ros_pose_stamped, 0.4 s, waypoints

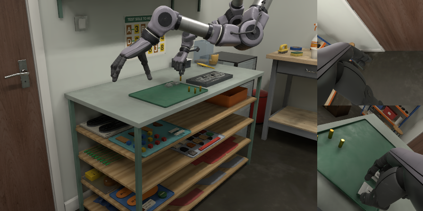R 313 -428 930, -1 1 -100, 59 81 0, 14, tips 15 26 125, 22 67 126, 5 44 74, -11 40 66, -27 38 59. L 592 424 1133, 0 0 -100, -100 0 0, 96, tips 15 12 123, 26 -105 124, 5 -106 125, -16 -106 122, -40 -102 103. Base. Camera 551 1392 1389, -5 -94 -35, -100 5 1
right_pose: {position: {x: 0.3126, y: -0.4282, z: 0.9299}, orientation: {x: -0.308, y: -0.951, z: -0.002, w: 0.005}}
right_gripper: {position: 0.0142}
right_thumb: {thumb_x: 0.0148, thumb_y: 0.0260, thumb_z: 0.1245}
right_index: {index_x: 0.0222, index_y: 0.0666, index_z: 0.1255}
right_middle: {middle_x: 0.0050, middle_y: 0.0437, middle_z: 0.0744}
right_ring: {ring_x: -0.0113, ring_y: 0.0396, ring_z: 0.0657}
right_little: {little_x: -0.0271, little_y: 0.0378, little_z: 0.0594}
left_pose: {position: {x: 0.5925, y: 0.4244, z: 1.1327}, orientation: {x: -0.707, y: 0.707, z: 0.000, w: 0.000}}
left_gripper: {position: 0.0960}
left_thumb: {thumb_x: 0.0151, thumb_y: 0.0120, thumb_z: 0.1231}
left_index: {index_x: 0.0259, index_y: -0.1054, index_z: 0.1244}
left_middle: {middle_x: 0.0050, middle_y: -0.1062, middle_z: 0.1253}
left_ring: {ring_x: -0.0161, ring_y: -0.1063, ring_z: 0.1217}
left_little: {little_x: -0.0397, little_y: -0.1020, little_z: 0.1032}
base: {forward: 0.0000, left: 0.0000, turn_left: 0.000}

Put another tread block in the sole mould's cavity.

right_pose: {position: {x: 0.3984, y: -0.3858, z: 0.9174}, orientation: {x: -0.474, y: -0.880, z: 0.000, w: 0.000}}
right_gripper: {position: 0.0138}
right_thumb: {thumb_x: 0.0151, thumb_y: 0.0263, thumb_z: 0.1244}
right_index: {index_x: 0.0222, index_y: 0.0670, index_z: 0.1252}
right_middle: {middle_x: 0.0050, middle_y: 0.0430, middle_z: 0.0740}
right_ring: {ring_x: -0.0117, ring_y: 0.0396, ring_z: 0.0658}
right_little: {little_x: -0.0267, little_y: 0.0379, little_z: 0.0594}
left_pose: {position: {x: 0.5925, y: 0.4247, z: 1.1329}, orientation: {x: -0.707, y: 0.707, z: 0.000, w: 0.000}}
left_thumb: {thumb_x: 0.0150, thumb_y: 0.0119, thumb_z: 0.1231}
